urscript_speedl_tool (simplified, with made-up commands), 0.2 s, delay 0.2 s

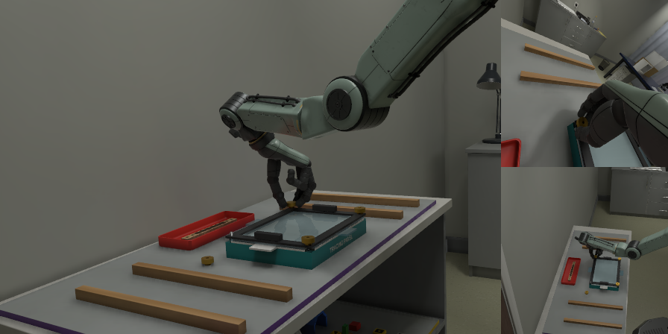R 81 290 1358, 0 100 0, 96 0 28, 19, tips 19 37 149, 30 75 150, 8 75 150, -13 51 67. Base. Camera 370, -1 15 99, 100 6 0

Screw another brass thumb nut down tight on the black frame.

speedl(in_tool([-0.001, -0.002, -0.019, 0.01, -0.01, -0.98]), a=5)
rq_move(189)
set_thumb([-0.002, -0.030, -0.002])
set_index([-0.001, 0.020, 0.000])
set_middle([0.000, 0.032, -0.001])
set_ring([0.000, -0.008, 0.018])
set_base([0.000, 0.000, 0.00])
